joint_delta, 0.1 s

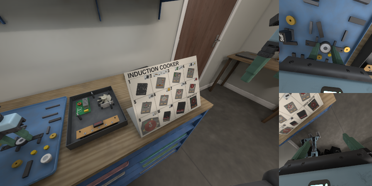R joints 25 128 18 103 130 -93 21, 402 -420 1155, 0 0 -100, 0 -100 0, 110. L joints 113 81 -84 113 -91 91 -130, 427 443 913, 0 1 -100, 32 -95 -1, 39. Torso joints 388. Base. Camera 205 -11 1300, 75 -10 -65, -13 -99 0

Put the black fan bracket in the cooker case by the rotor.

R500501501498501499499500 L583469473484532546537490 T499 B500500500
